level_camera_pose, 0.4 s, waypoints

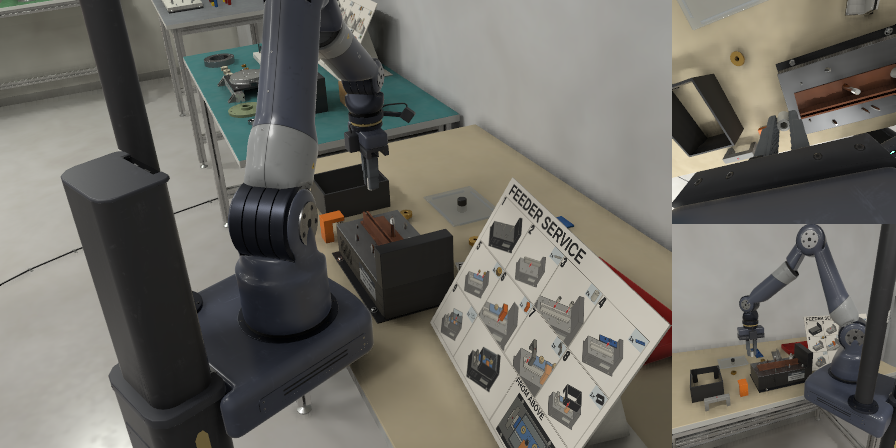R 14 630 1327, 0 100 -1, 31 -1 -95, 17. Base. Camera 1629, -5 48 88, 100 10 0
R503657582500600499531499405017 B500500500

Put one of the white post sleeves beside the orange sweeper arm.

R499677595500600500531500405000
